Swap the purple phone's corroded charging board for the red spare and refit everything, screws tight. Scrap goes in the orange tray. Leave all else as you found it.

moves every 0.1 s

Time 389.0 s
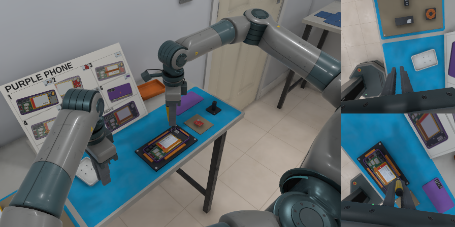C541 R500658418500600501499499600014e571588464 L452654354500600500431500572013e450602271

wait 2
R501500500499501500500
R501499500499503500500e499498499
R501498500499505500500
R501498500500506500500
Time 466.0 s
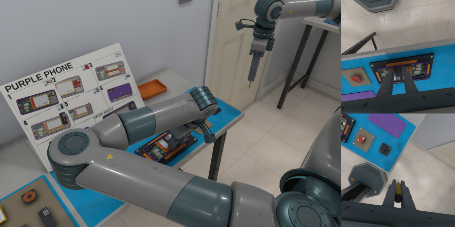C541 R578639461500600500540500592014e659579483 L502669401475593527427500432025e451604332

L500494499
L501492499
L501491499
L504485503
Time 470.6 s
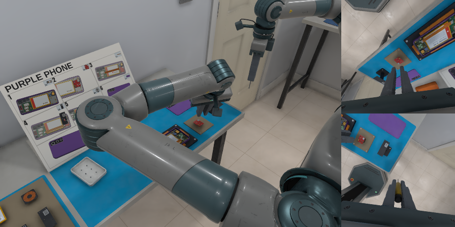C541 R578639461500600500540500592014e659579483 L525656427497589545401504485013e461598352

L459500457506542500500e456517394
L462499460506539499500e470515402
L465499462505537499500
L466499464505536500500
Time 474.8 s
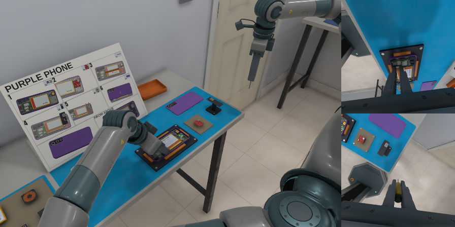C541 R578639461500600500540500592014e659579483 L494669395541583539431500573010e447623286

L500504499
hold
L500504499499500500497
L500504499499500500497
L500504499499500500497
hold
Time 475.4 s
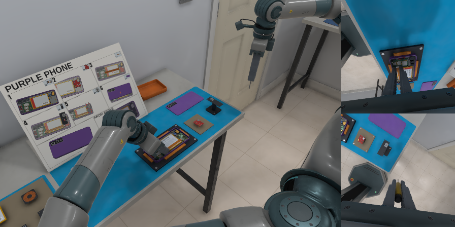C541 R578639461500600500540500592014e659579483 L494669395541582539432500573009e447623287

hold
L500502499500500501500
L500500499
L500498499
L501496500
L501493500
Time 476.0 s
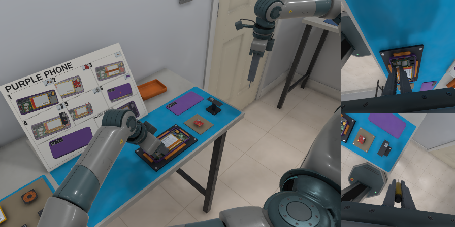C541 R577639461500600500540500592014e659579483 L493668395541583538432500573009e447623287

L501492499
hold
hold
hold
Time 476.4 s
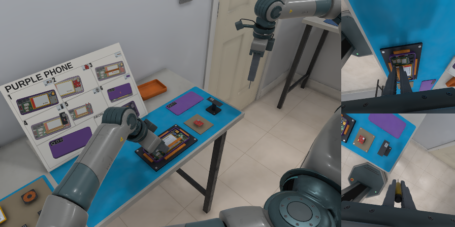C541 R578639461500600500540500592014e659579483 L493667395541583538432500573009e447622287

hold
L503495507
L506491516
L512489532
L516490544e497494550
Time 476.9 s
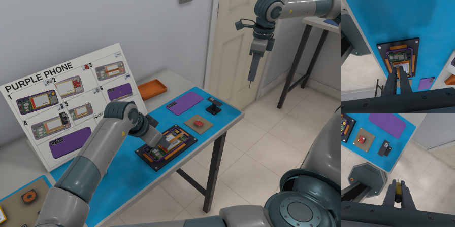C541 R578639461500600500540500592014e659579483 L495664400541583538432500573009e446621293

L520494554
L521497559
L521498561
L521499560
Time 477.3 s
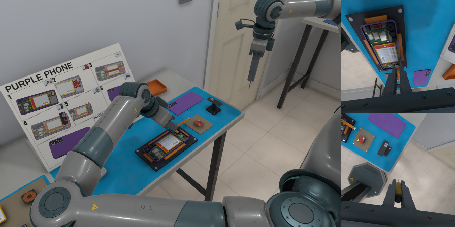C541 R578639461500600500540500592014e659579483 L502663420541583538432501573009e447620315

L520504557
L519510551
L513517535501499499500
L506520517
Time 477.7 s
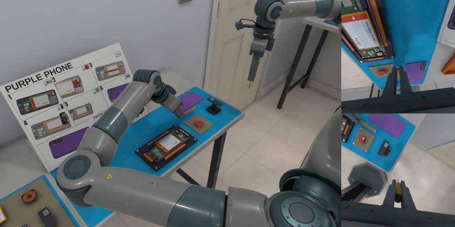C541 R578639462500600500540500592014e659579483 L509666438541583538432501573009e452622333

L501518504
L500513499501500500500
L500507499
L500504499
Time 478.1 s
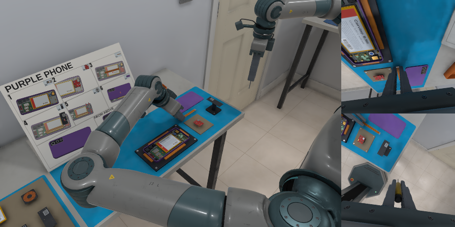C541 R578639461500600500540500592014e659579483 L509672439542582538432501573009e452625334

hold
hold
hold
L500500498500500500507
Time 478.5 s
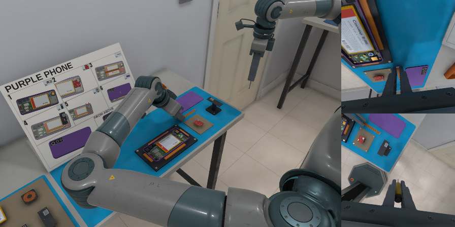C541 R578639461500600500540500592014e659579483 L509672439542582539432500573012e452626334

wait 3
L500499499
L500496499
L500490499
L500481499
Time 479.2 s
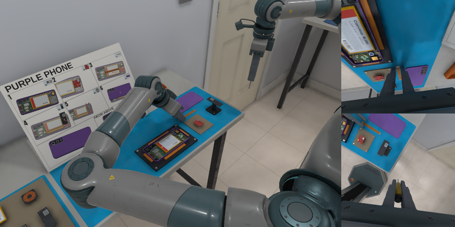C541 R578639461500600500540500592014e659580483 L509671439542582538432501573016e452625334

L499468497e499480502
L496455493
L488455481498500502497
L478467465495500505500
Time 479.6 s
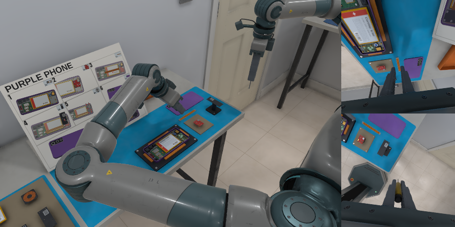C541 R578639461500600500540500592014e659579483 L507658437541583538432500573015e451617332

R495499495501501500500 L469483451493500508500
R487499489502502499500 L464493444492500509500
R473499480504504498500 L462498442492500509500
R459499471505506496500e437475497 L461499442491500508500
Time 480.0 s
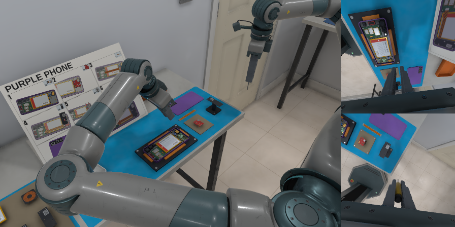C541 R574639459501600502542498591014e653577484 L496654420532589531431499573013e448611320

R448500463506508496500e420469491 L461500442491500508500e495487459
R443500459507509496500e411470484 L462500441491501508500
R441500457507510496500e409473477 L462500441491501509500
R441501457507510496500e409478470 L463500441491500509500
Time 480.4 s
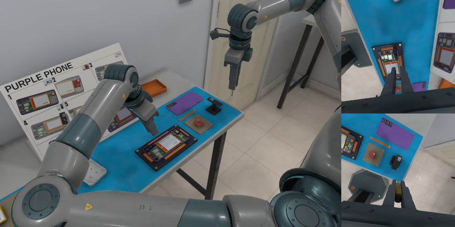C541 R555640446508599510551488585014e624566479 L482654400523595522432500573013e446607304

R441501457507510496500e411481464 L463499442491500509500
R442501458507509496500e415486459 L463499443492500508500
R442500458507509496500e418490454 L463499443492500508500
R442500458507509496500e422496449 L463499443491500509500
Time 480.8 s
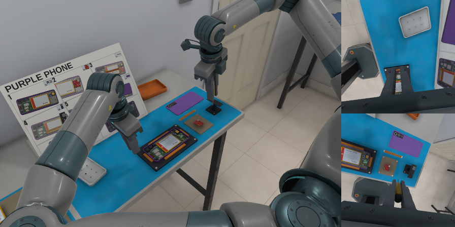C541 R533640431516597517559477577014e593560465 L468654380514598513431500573013e447605289

R442501458508510496500e424501444 L464499444491500509500
R442504459508510496500e428507440 L466499446491500508500
R448515463507509497500e436515445 L470498453493500507500
R457533470e448525459 L476499462494500506500
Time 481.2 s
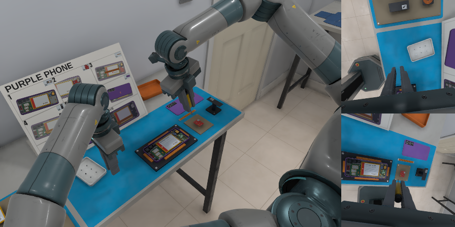C541 R513642417525594523566467567014e567561445 L455654361504600504431500573013e449604276

R471542479 L485499475496500504500
R482541488 L494498488497500503500
R491528494 L499498497
R497515498
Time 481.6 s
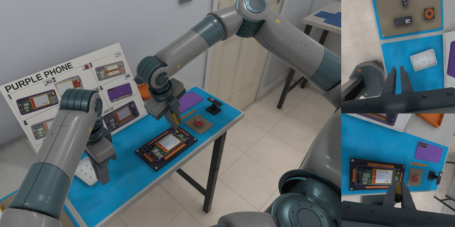C541 R504656411525594524568465565014e557570439 L451654355500600500431500573013e450604272

hold
R501500499
hold
hold
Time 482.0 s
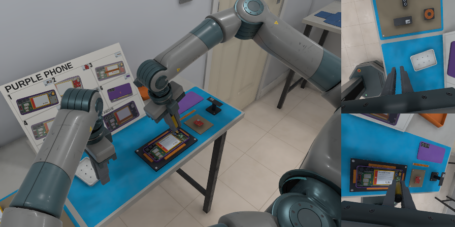C541 R503657411525594524568466565014e556571439 L451654355500600500431500573013e450604272

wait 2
R502499501
R503499501
hold
R502499501
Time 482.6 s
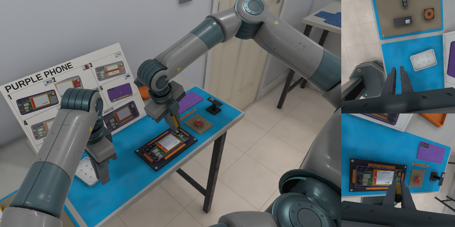C541 R504657411525594524568466565014e557571439 L451654355500600500431500573013e450604272

hold
L502499500
hold
R502501500
R502503500
R502505501500501500500
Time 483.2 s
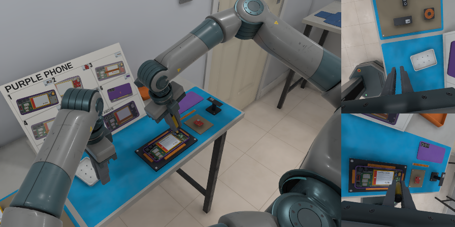C541 R504658411525594524568466565014e557571439 L451654355500600500431500573013e450604272

R502505501
R503503502
R504501502
R505499503
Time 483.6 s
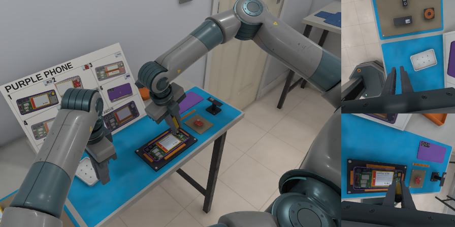C541 R504659412525594524568466565014e557572440 L451654355500600500431500573013e450604272

R505499503
R504498502
R503497502
hold
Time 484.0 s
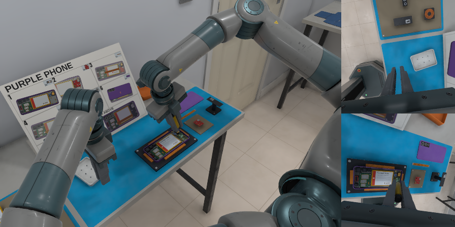C541 R505659412525594523568466565014e558572441 L451654355500600500431500573013e450604272

R502496502
hold
R501496499
hold
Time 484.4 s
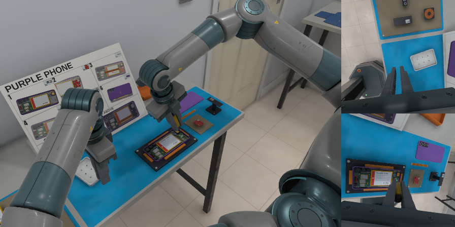C541 R505658413525594524568466565014e558571441 L451654355500600500431500573013e450604272

R501498499
R499499498
R497499496
R497497496
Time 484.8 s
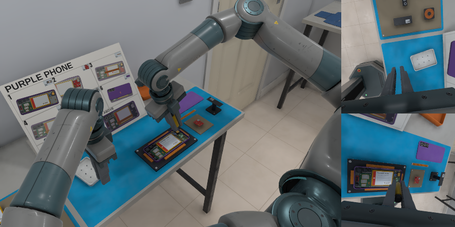C541 R504658412525594524568466565014e557571440 L451654355500600500431500573013e450604272

R499496497
R500496499
hold
hold
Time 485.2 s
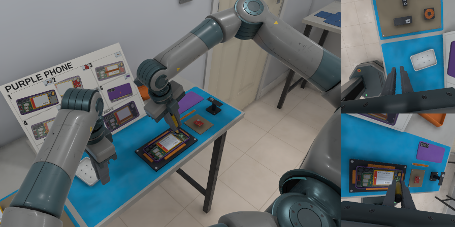C541 R504657411525594524568466565014e557571439 L451654355500600500431500573013e450604272

hold
R502501500
R503503500
R503505501
R502506501
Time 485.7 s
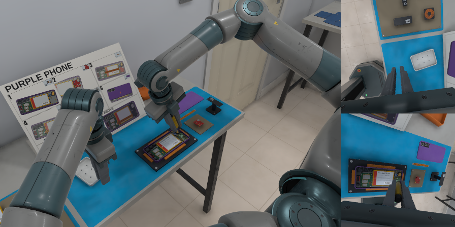C541 R504658412525594524568466565014e557572440 L451654355500600500431500573013e450604272

R503504502
R504502502
R505500503
R505499503
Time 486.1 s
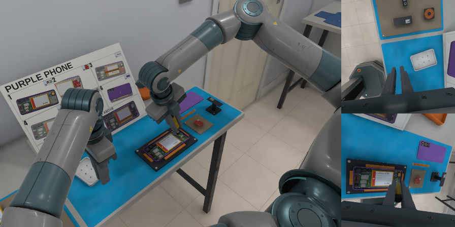C541 R505659412525594523568466565014e557572441 L451654355500600500431500573013e450604272

R504498502
R504497502
R503496502
R503495502
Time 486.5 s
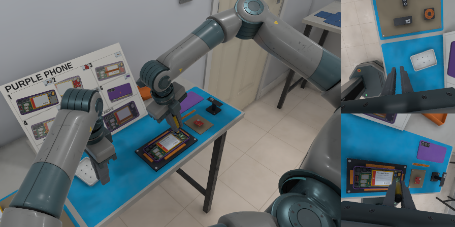C541 R505659412524594523568467565014e558572441 L451654355500600500431500573013e450604272

R503496502
R503496502
hold
R502497501
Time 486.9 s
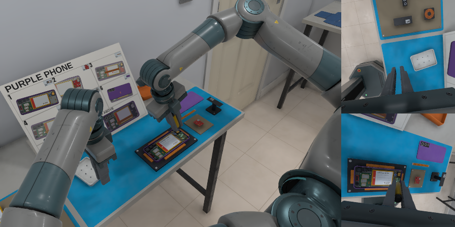C541 R505658412524594523568467565014e558571442 L451654355500600500431500573013e450604272

R501498500
R499498498
R497497496e495499492
R498496497 L501499500
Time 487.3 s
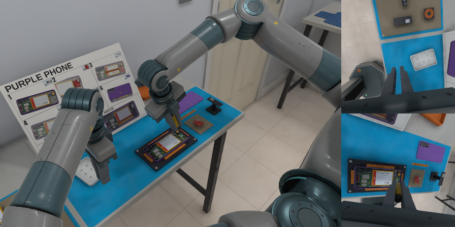C541 R504658412525594524568465564014e557572440 L451654355500600500431500573013e450604272

R500495498
hold
hold
hold
hold
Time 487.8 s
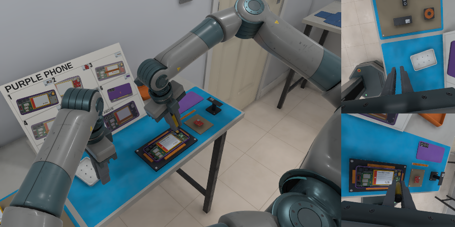C541 R504657411525594524568466565014e557570439 L451654355500600500431500573013e450604272

R504491502
R507481504
R512465508
R519456512500499500500 L503498501
